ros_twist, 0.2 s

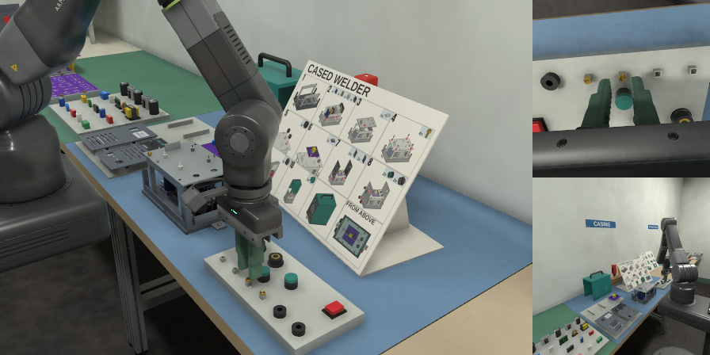R 305 -376 855, 0 0 -100, -1 100 0, 21. Base. Camera -54 -946 1339, 51 74 -44, 82 -57 0

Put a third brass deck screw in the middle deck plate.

twist: {linear: {x: -0.001, y: -0.003, z: -0.059}, angular: {x: 0.00, y: 0.00, z: 0.00}}
gripper: {position: 0.021}
cmd_vel: {linear: {x: 0.000, y: 0.000}, angular: {z: 0.00}}
